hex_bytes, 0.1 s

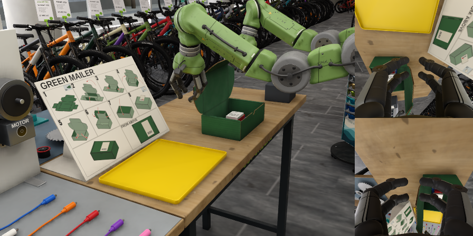R 225 341 1494, -32 94 -11, 78 19 -60, 20, tips 19 -18 131, 18 19 131, -18 18 131, -18 -18 131. L 22 328 1151, -5 94 34, -89 -19 42, 19, tips 19 18 147, 18 -18 146, -18 -18 147, -18 18 146. Base. Camera 1341, -1 34 94, 100 4 0

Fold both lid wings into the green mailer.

7B0819816800800800D6180080080080080080080080080080080080078D7FA8177EE7F1820D83800800800800800800800800800800800800800800800
